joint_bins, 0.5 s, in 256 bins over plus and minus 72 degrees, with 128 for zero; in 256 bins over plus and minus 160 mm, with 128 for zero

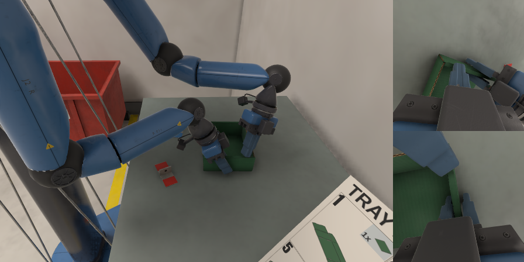R joints -33 -8 104 -20 -74 38, 449 -68 21, 50 -8 -87, -7 -100 5, 19. L joints -24 31 65 22 -104 -49, 506 -65 77, -28 -27 -92, -92 -19 34, 0. Torso joints 768. Base. Camera 300 -562 544, 8 79 -61, 100 -9 3

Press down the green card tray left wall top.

128 125 136 131 125 128 99 144 100 176 130 131 153 0 129 128 128 128
